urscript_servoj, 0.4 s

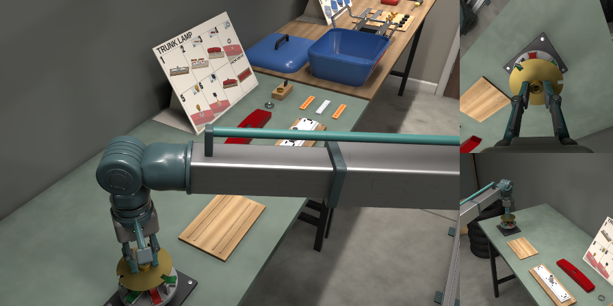R joints -14 92 206 191 0 -92 -113, 881 210 116, 0 1 -100, 80 61 0, 25. Torso joints 657. Base. Camera 607 626 721, 20 -78 -60, -97 -25 0
servoj([-0.2459, 1.6139, 0.206, 0.191, 0.0066, -1.6137, -1.9748])
rq_move(189)
set_torso([0.657])
set_base([0.000, 0.000, 0.0000])

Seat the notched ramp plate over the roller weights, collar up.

servoj([-0.2463, 1.5969, 0.205, 0.190, 0.0066, -1.5964, -1.9744])
rq_move(223)
set_base([0.000, 0.000, -0.0001])
